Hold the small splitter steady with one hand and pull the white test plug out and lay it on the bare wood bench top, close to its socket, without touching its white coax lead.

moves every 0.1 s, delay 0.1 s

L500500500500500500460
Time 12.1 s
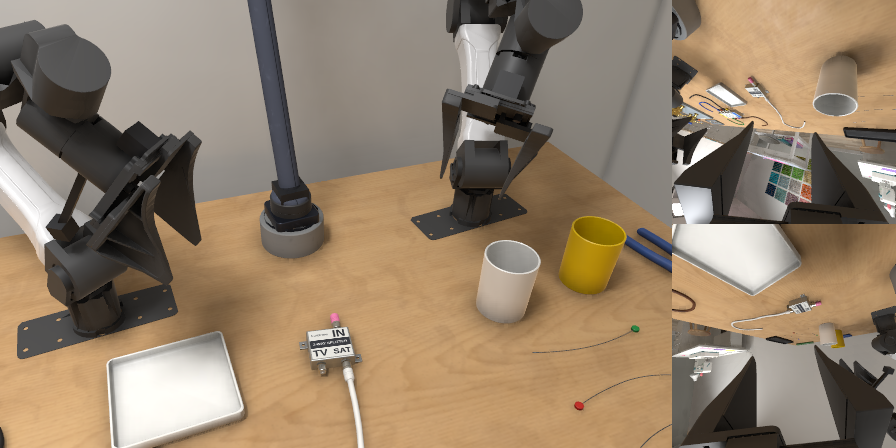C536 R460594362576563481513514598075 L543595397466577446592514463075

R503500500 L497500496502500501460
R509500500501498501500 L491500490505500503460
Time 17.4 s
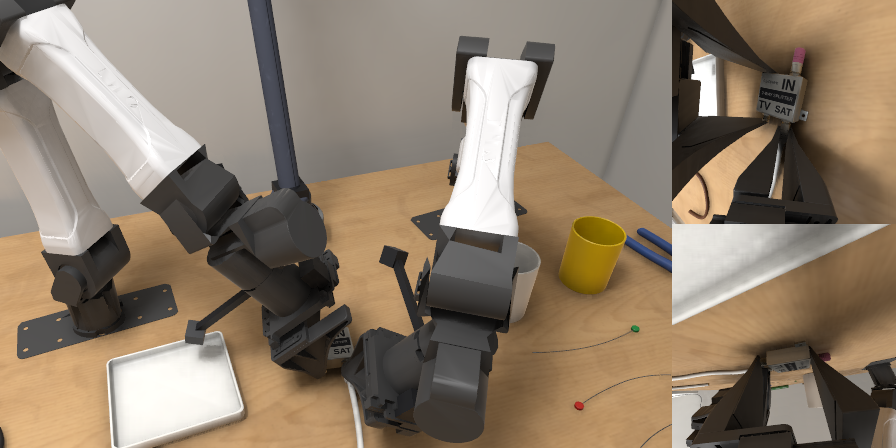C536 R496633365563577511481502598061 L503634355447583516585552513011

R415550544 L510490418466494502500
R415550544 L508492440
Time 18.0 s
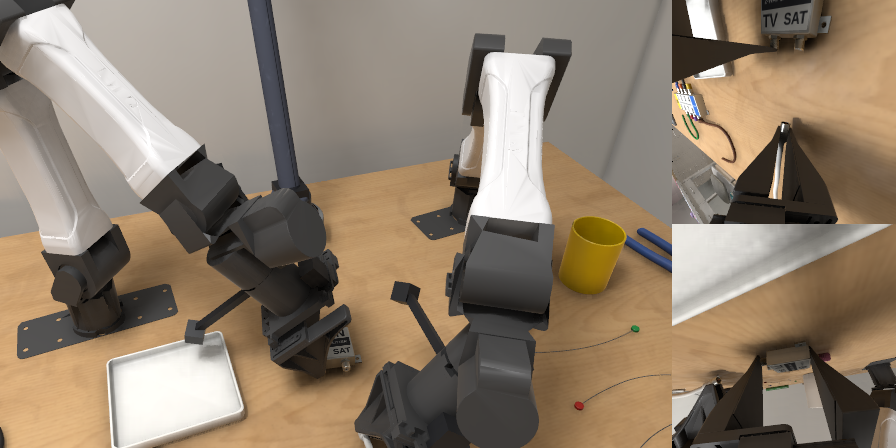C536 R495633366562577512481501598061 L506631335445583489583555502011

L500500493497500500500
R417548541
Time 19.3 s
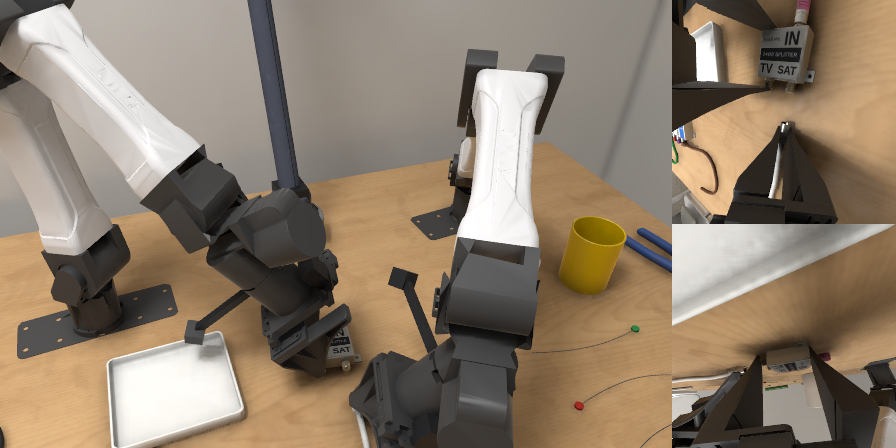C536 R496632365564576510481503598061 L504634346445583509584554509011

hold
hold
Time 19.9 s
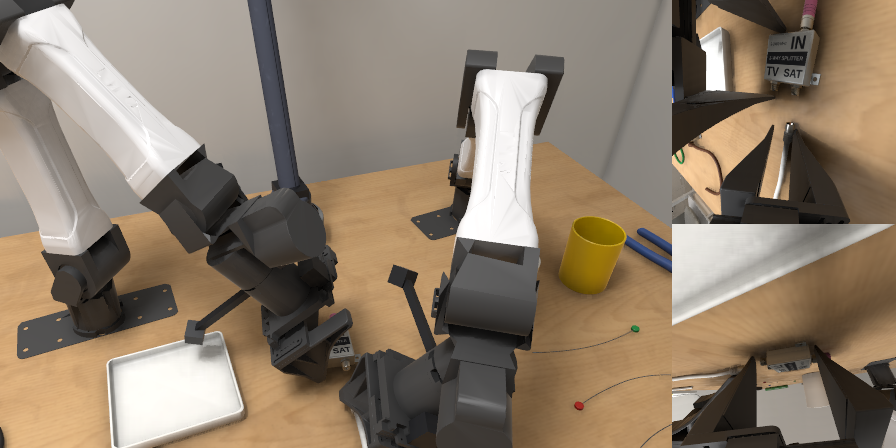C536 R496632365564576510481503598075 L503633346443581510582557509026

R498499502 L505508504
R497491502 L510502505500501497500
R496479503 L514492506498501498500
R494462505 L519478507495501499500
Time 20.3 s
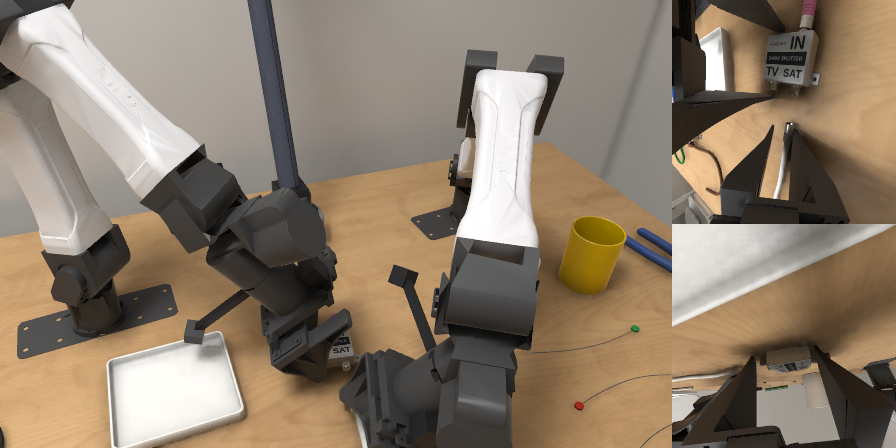C536 R496632365563577510481503598075 L504633346443581510582557509026

R491451506 L521463504493500501500
R484449510 L517452501490500502500
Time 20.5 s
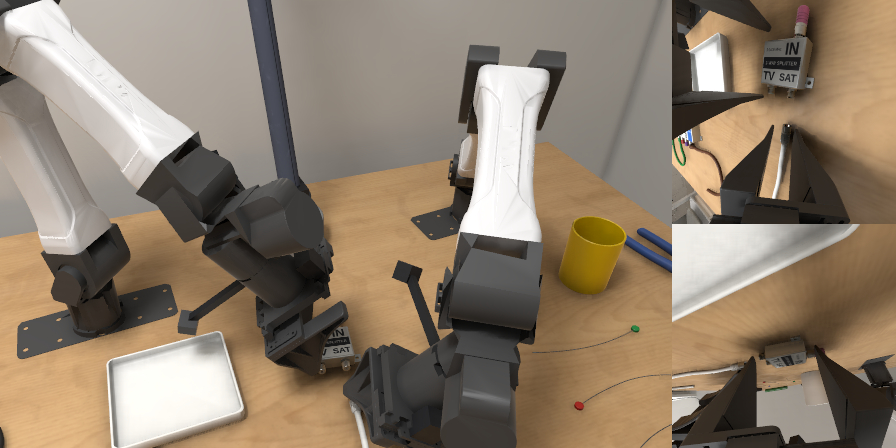C536 R494628365562578511481502598075 L506631348443581510582557507026

R478457512 L510451500490500503500
R478469510 L503462502493500503500
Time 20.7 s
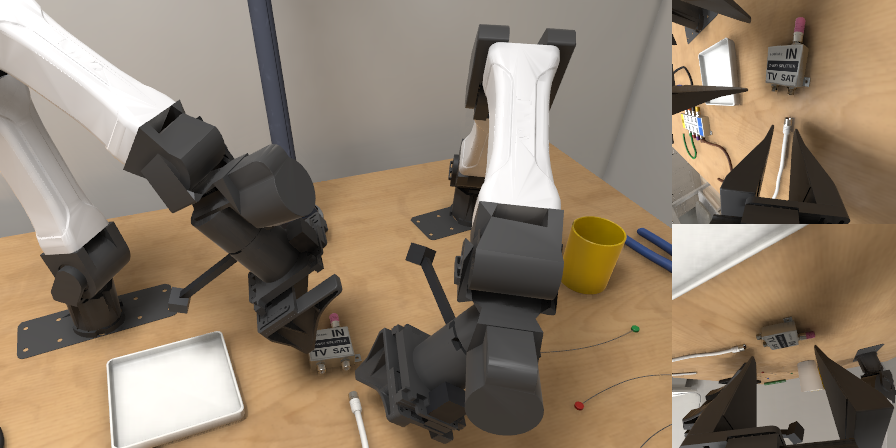C536 R492619367563577511481502598075 L509624347442581505581558505026

R484480507 L500475503496500502500
L500485502
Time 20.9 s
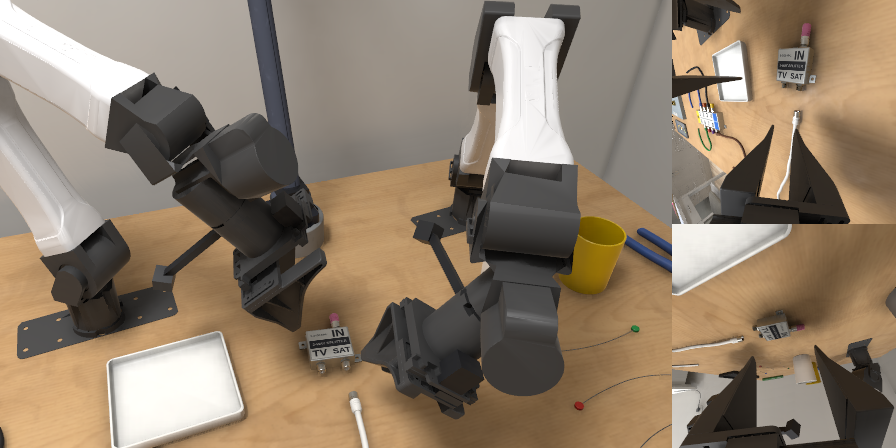C536 R488614369563577511481502598075 L509617347441580501580559502026

R497493502 L501490501498500501500
R500494500
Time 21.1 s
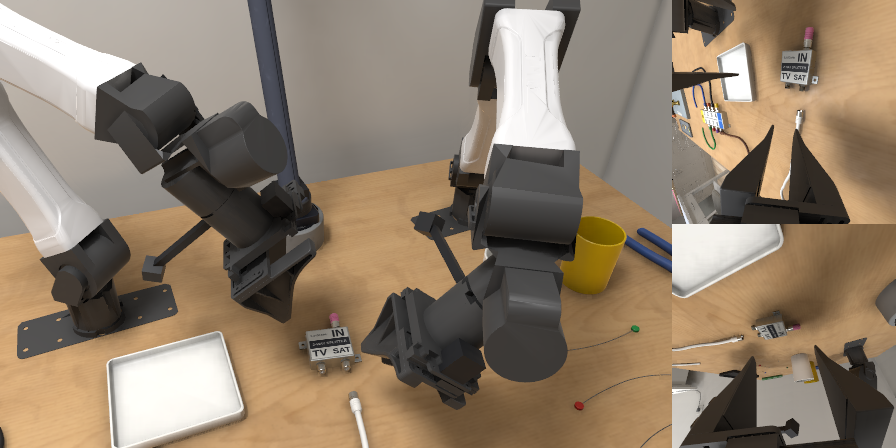C536 R486612369562577511480502598075 L509616348440580501580560501026

hold
R501495500499501499500
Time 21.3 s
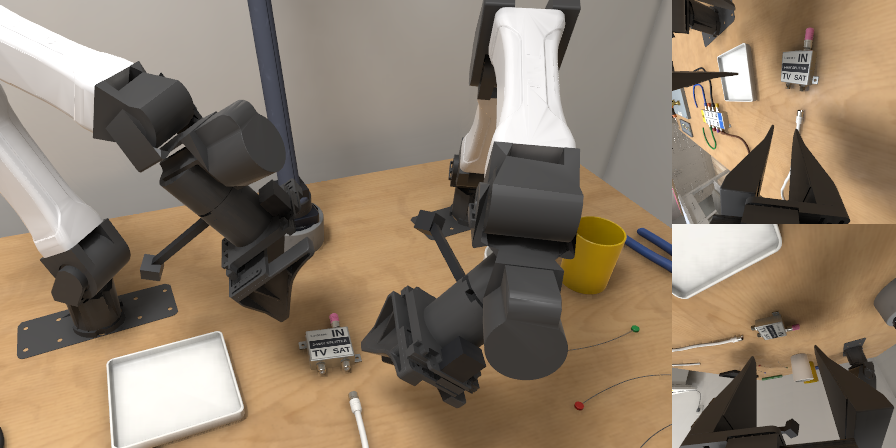C536 R486612370562577511480501598075 L509615348440580500580560501026

hold
hold
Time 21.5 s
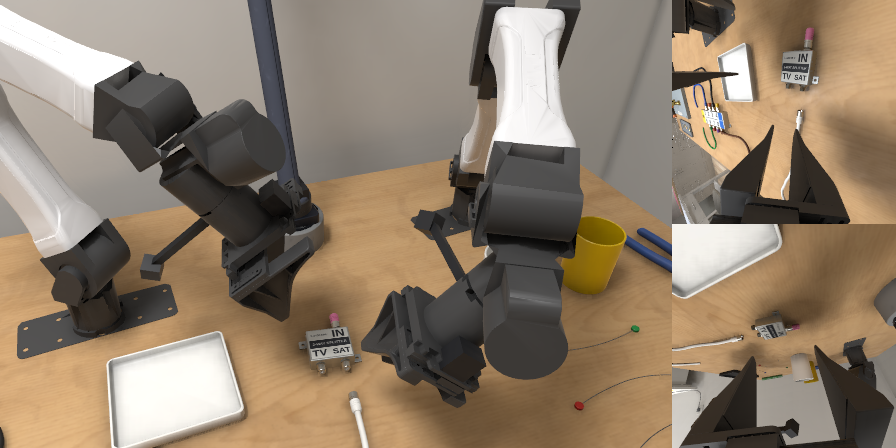C536 R486612370562577511481502598075 L509615348440580500580560501026

hold
hold
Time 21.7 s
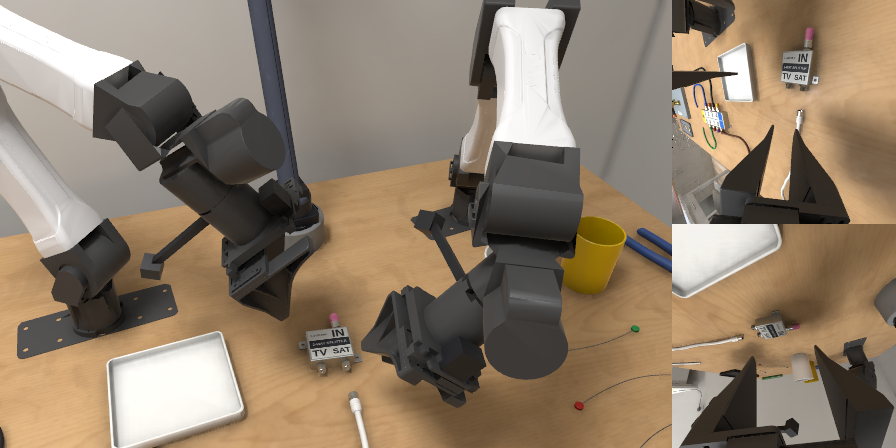C536 R486612370563577511481502598075 L509615348440580500580560501026

hold
hold
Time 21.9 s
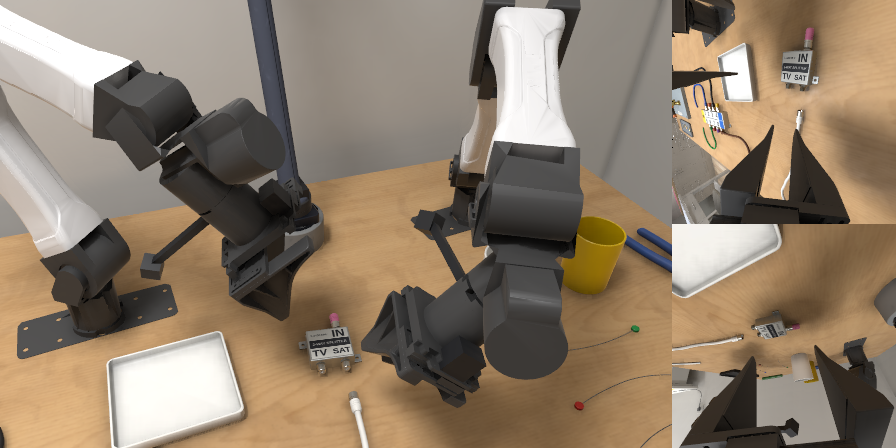C536 R486612370563577511481502598075 L509615348440580500580560501026

hold
hold
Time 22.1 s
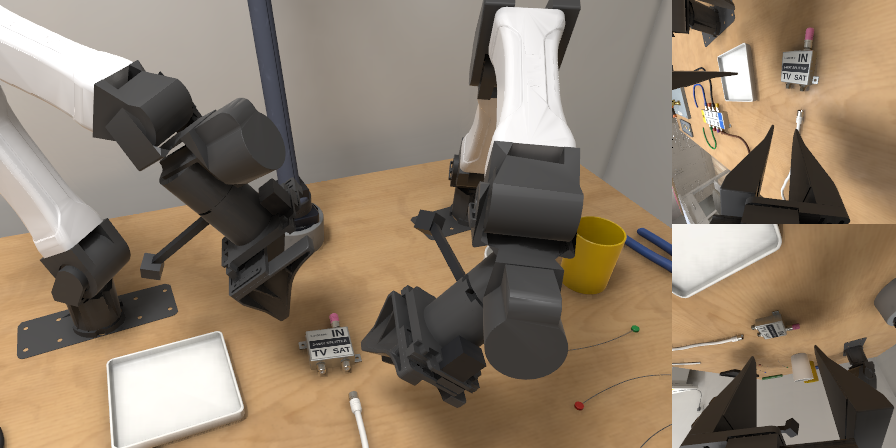C536 R486612370563577511481502598075 L509615348440580500580560501026

hold
hold
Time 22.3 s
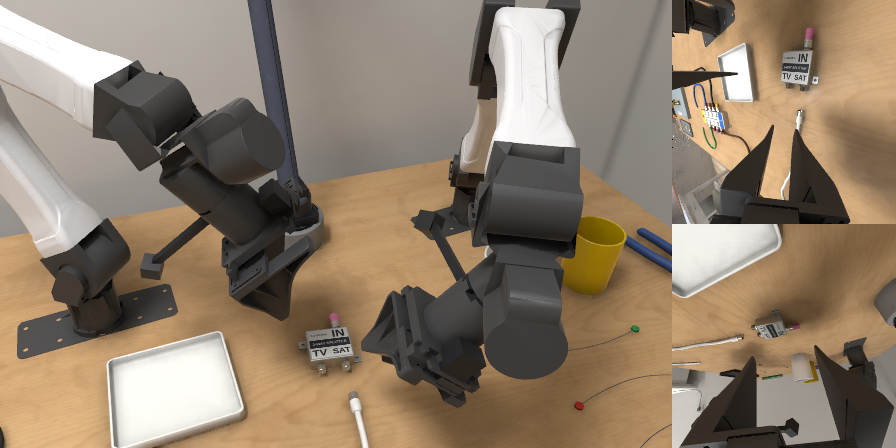C536 R486612370563577511481502598075 L509615348440580500580560501026

done
